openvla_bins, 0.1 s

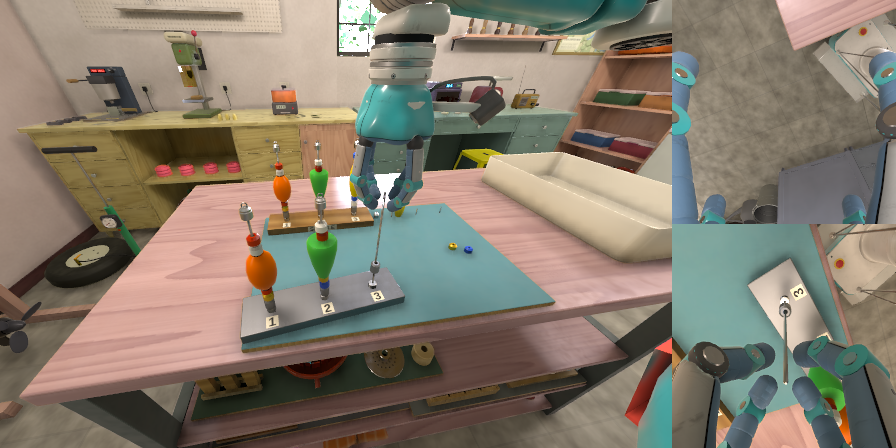R 63 -36 294, 1 83 57, -86 29 -41, 21, tips 0 -17 123, 17 0 123, 0 17 124, -16 0 124. L -429 -118 61, 0 83 56, 85 -30 43, 126, tips 0 73 123, 73 0 123, 0 -73 123, -73 0 123. Base. Head -32 34. Camera 341, 0 -82 -57

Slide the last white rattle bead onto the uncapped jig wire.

126 120 126 128 133 131 61 128 128 128 128 128 128 128 128 128 128 128 128 128 128 128 128 128 128 255 128 128 128 128 128 128 128 128 128 128 128 128 128 128 128 128 128
